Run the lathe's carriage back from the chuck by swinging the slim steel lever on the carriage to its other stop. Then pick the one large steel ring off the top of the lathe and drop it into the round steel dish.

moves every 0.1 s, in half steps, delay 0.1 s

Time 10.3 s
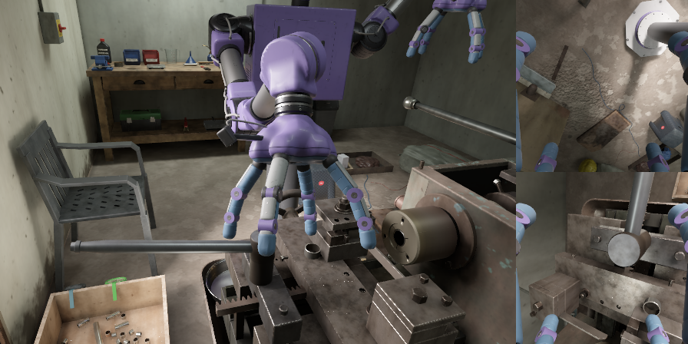C525 R517577355504588452540543581196t500390679i610500679m500610679r390500679 L636520508500600500402500482195t500610679i610500679m500390679r390500679

R504516500
R508532497
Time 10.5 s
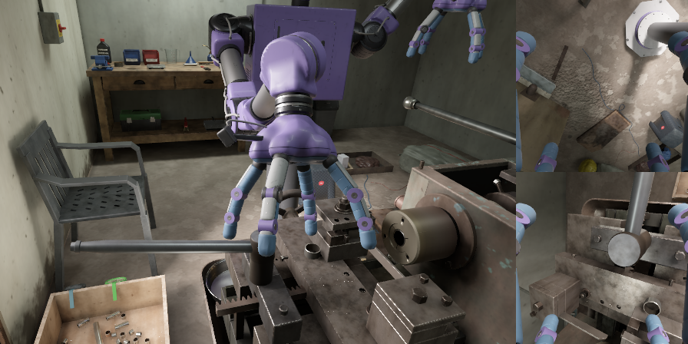C525 R517577355504588452540543581196t500390679i610500679m500610679r390500679 L636520508500600500402500482195t500610679i610500679m500390679r390500679

R508538497
R505530497
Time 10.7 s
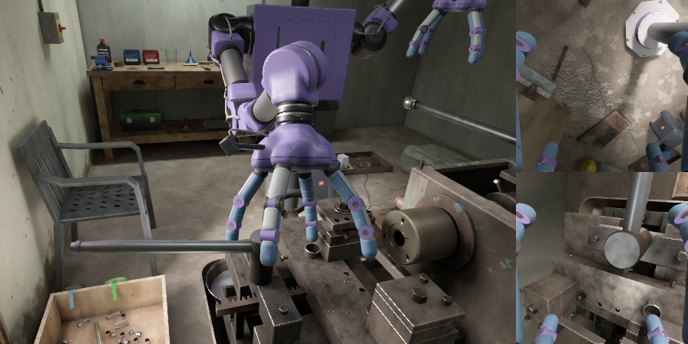C525 R518581355504588452540542581196t500390679i610500679m500610679r390500679 L636520508500600500402500482195t500610679i610500679m500390679r390500679

R502524496
R501518497
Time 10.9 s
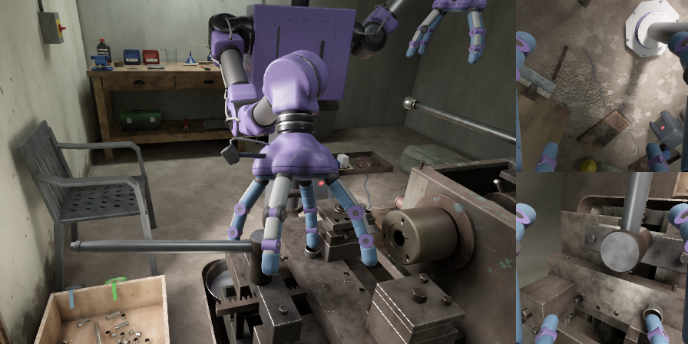C525 R519584354504588452540542581196t500390679i610500679m500610679r390500679 L636520508500600500402500482195t500610679i610500679m500390679r390500679

R498512501
R495508508
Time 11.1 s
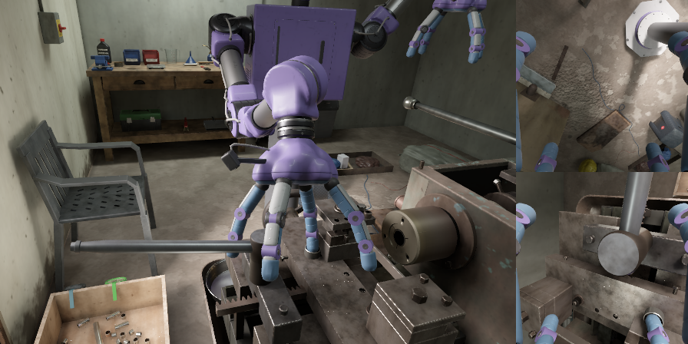C525 R519586354504588452540542581196t500390679i610500679m500610679r390500679 L636520508500600500402500482195t500610679i610500679m500390679r390500679

R490504518
R484502527
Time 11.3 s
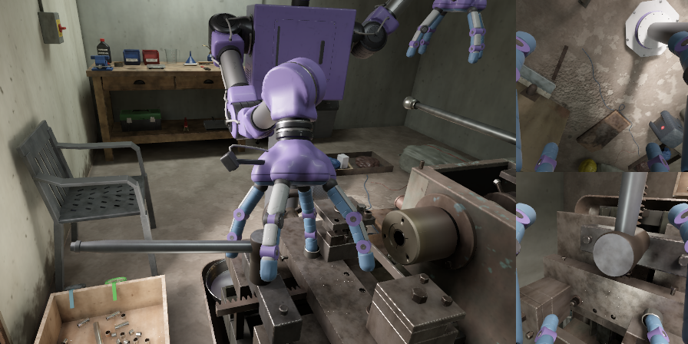C525 R518587355504588452540543581196t500390679i610500679m500610679r390500679 L636520508500600500402500482195t500610679i610500679m500390679r390500679

R482500531
R481500534
